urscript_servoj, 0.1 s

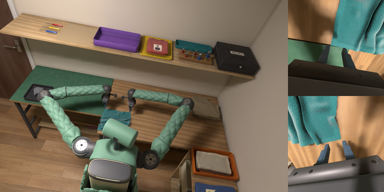R joints 111 30 -109 115 106 -77 -21, 644 -16 81, -6 -1 -100, 98 19 -6, 38. L joints 102 55 -98 122 99 -89 -24, 636 219 82, -6 0 -100, -100 1 6, 37. Torso joints 480. Base. Camera -525 -83 1547, 68 -2 -73, 12 -98 15
servoj([1.9372, 0.5321, -1.9003, 2.0093, 1.8520, -1.3406, -0.3743]) # right
rq_move(166) # right
servoj([1.7744, 0.9534, -1.7149, 2.1290, 1.7285, -1.5466, -0.4147]) # left
rq_move(170) # left
set_torso([0.480])
set_base([0.000, 0.000, 0.0000])

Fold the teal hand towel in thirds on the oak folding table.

servoj([1.9164, 0.5218, -1.9194, 2.0074, 1.8234, -1.3159, -0.3659]) # right
servoj([1.7489, 0.9602, -1.7303, 2.1323, 1.6963, -1.5236, -0.4340]) # left
rq_move(171) # left
